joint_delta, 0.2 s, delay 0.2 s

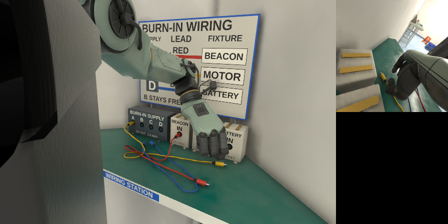R joints 42 20 58 -32 -99 139, 327 -399 36, 1 -17 -99, -100 -5 0, 9, tips 22 36 128, 23 77 130, 8 52 90, -14 48 79. Torso joints 824. Base. Camera -172 -136 327, 93 -24 -28, -24 -97 2

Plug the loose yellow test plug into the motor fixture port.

R512524444503534512505t500497500i499503500m500500500r500500500 B500500500
